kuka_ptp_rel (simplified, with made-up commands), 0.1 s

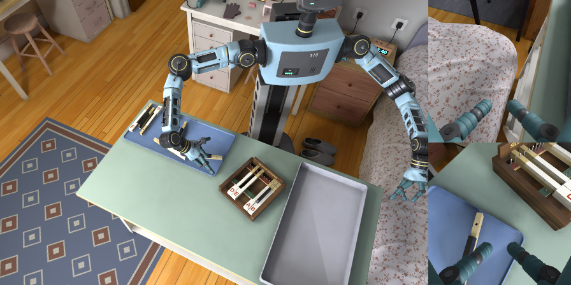R joints 12 87 -34 82 134 -78 -21, 376 -417 98, 0 69 -72, 100 1 1, 112, tips 19 -88 118, 19 88 118, -19 17 131, -19 -17 131. L joints 38 51 -35 79 -121 48 -90, 663 366 125, 70 -15 -69, -20 -98 0, 112, tips 19 88 119, 19 -88 119, -19 -17 132, -19 17 131. Torso joints 736. Base. Camera 1061 -457 1254, -55 5 -83, 9 100 0

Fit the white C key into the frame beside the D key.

R: PTP_REL {A1 -0.80, A2 3.78, A3 -4.67, A4 -0.15, A5 7.11, A6 2.17, A7 -3.81}
